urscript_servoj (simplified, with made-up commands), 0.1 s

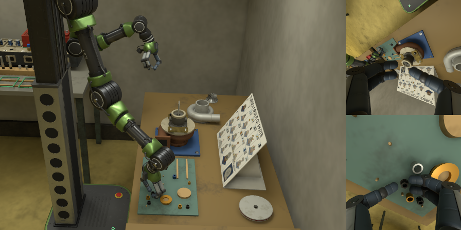R joints 35 13 52 7 -101 10, 381 -421 1, 4 -5 -100, 69 -72 6, 19, tips 0 -18 129, 12 18 131, -12 18 131. L joints 0 -25 142 0 -88 -116, 351 140 322, 13 -58 -81, 60 69 -40, 21, tips 0 19 129, 12 -18 131, -12 -19 130. Torso joints 830. Base. Camera 425 -1662 1184, 2 85 -53, 100 0 4
right: servoj([0.6149, 0.2291, 0.9043, 0.1143, -1.7562, 0.1761])
right: rq_move(216)
right: set_thumb([0.000, -0.018, 0.129])
right: set_index([0.012, 0.018, 0.131])
right: set_middle([-0.012, 0.018, 0.131])
left: servoj([0.0016, -0.4309, 2.4760, 0.0017, -1.5390, -2.0235])
left: rq_move(213)
left: set_thumb([0.000, 0.019, 0.129])
left: set_index([0.012, -0.018, 0.131])
left: set_middle([-0.012, -0.019, 0.130])
set_torso([0.830])
set_base([0.000, 0.000, 0.0000])

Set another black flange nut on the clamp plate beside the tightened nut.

right: servoj([0.6143, 0.2271, 0.9063, 0.1146, -1.7540, 0.1770])
right: rq_move(232)
right: set_thumb([0.000, -0.014, 0.130])
right: set_index([0.012, 0.013, 0.131])
right: set_middle([-0.012, 0.013, 0.131])
left: servoj([0.0003, -0.4302, 2.4764, 0.0009, -1.5397, -2.0225])
left: set_index([0.012, -0.019, 0.131])
left: set_middle([-0.012, -0.018, 0.130])
set_base([0.000, 0.000, 0.0003])
